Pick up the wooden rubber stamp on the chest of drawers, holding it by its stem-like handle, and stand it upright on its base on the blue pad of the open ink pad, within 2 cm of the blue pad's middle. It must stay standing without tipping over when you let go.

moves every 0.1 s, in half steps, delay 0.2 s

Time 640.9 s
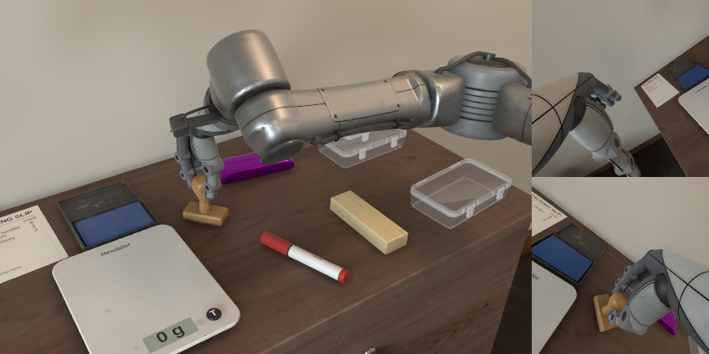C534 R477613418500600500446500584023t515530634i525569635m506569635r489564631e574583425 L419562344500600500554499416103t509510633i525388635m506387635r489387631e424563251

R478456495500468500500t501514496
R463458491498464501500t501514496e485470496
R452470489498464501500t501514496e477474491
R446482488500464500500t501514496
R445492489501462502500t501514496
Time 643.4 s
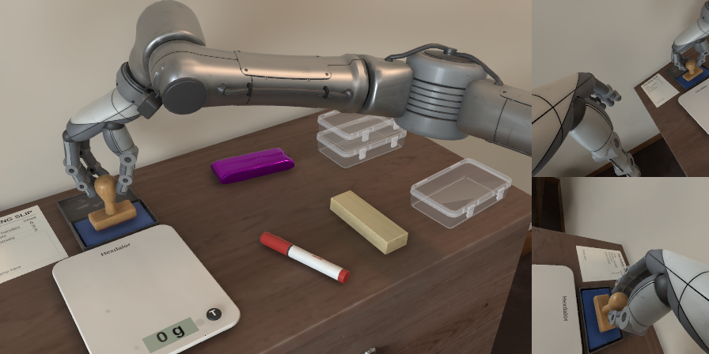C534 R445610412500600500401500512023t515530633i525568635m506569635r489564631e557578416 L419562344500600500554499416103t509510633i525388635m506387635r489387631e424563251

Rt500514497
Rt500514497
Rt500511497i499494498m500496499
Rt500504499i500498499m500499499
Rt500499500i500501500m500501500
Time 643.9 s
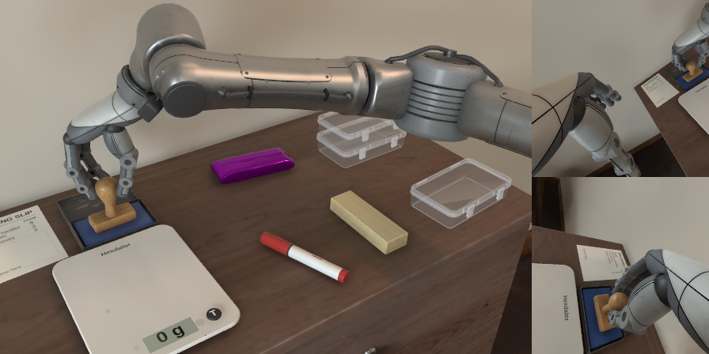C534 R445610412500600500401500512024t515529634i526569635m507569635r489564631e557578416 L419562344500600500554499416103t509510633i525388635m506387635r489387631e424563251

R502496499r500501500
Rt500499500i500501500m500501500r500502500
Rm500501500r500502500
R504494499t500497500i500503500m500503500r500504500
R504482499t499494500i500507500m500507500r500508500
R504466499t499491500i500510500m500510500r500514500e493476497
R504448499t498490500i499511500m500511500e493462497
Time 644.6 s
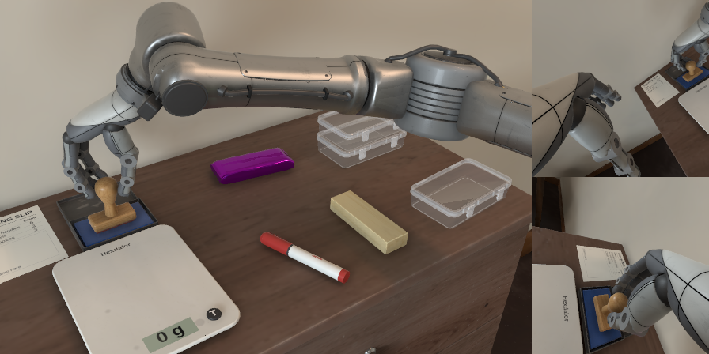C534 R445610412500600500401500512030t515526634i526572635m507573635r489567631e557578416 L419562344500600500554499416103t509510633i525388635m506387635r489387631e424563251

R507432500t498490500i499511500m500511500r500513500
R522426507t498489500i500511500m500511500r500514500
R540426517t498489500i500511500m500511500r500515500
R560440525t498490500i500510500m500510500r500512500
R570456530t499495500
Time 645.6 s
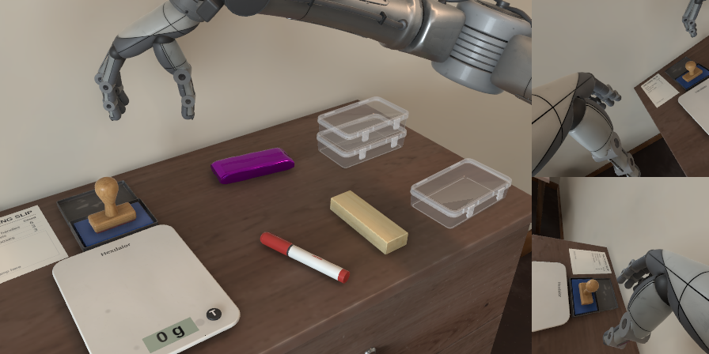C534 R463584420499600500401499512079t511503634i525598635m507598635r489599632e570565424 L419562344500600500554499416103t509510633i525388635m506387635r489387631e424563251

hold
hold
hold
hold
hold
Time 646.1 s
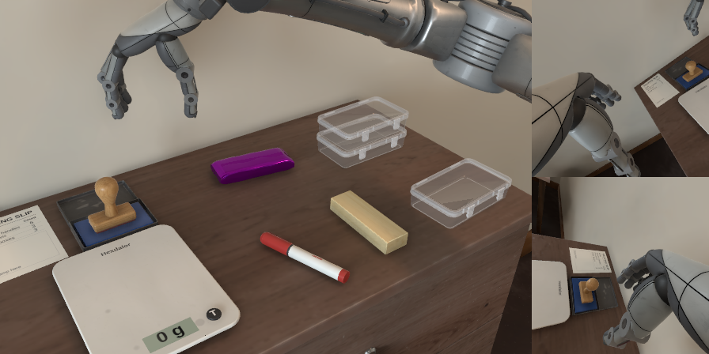C534 R463584420500600500401500511079t511503634i525598635m507598635r489599632e571565425 L419562344500600500554499416103t509510633i525388635m506387635r489387631e424563251

hold
hold
hold
hold
hold
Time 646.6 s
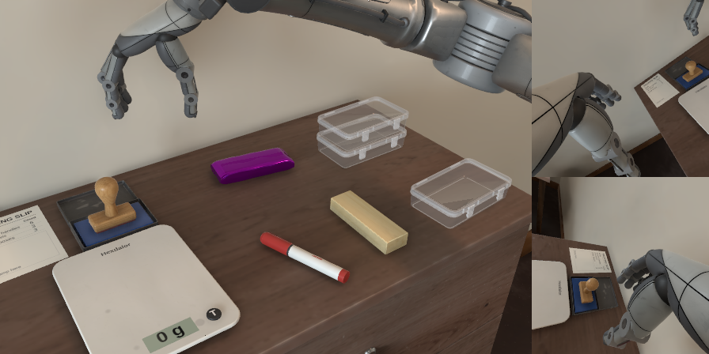C534 R463584420500600500401500512079t511503634i525598635m507598635r489599632e571565425 L419562344500600500554499416103t509510633i525388635m506387635r489387631e424563251

hold
hold
hold
hold
hold
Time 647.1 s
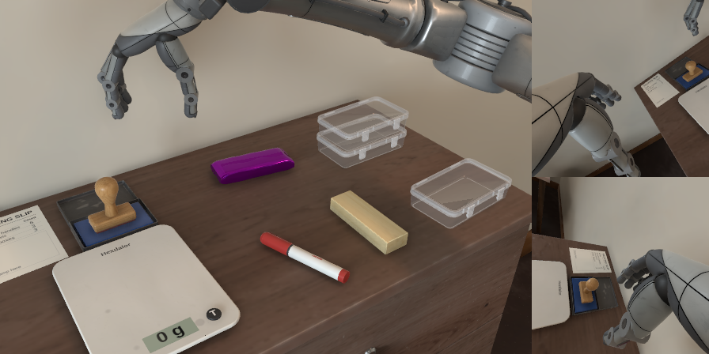C534 R463584420500600500401500512079t511503634i525598635m507598635r489599632e571565425 L419562344500600500554499416103t509510633i525388635m506387635r489387631e424563251

done
